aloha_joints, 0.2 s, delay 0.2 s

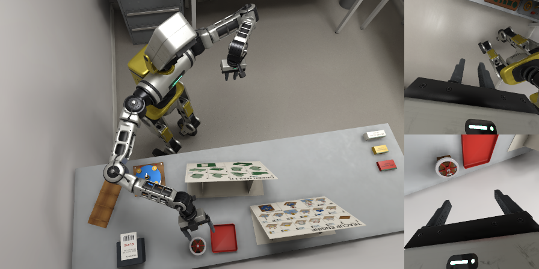R joints 82 68 -85 85 55 -55 -110, 596 -474 206, 65 -25 -72, 57 78 25, 100. L joints 117 59 -84 130 120 -102 30, 290 201 328, 0 0 -100, -71 -70 0, 31. Torso joints 451. Base. Camera 569 -458 1329, -20 30 -93, 81 58 2
[2.039, 1.025, -1.464, 2.269, 2.091, -1.788, 0.522, 0.28, 1.429, 1.182, -1.475, 1.491, 0.959, -0.958, -1.915, 0.91, 0.451, 0.000, 0.000, 0.000]

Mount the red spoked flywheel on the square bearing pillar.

[2.039, 1.024, -1.464, 2.269, 2.091, -1.788, 0.523, 0.28, 1.243, 1.187, -1.518, 1.405, 0.505, -0.630, -1.737, 0.91, 0.451, 0.000, 0.000, 0.000]
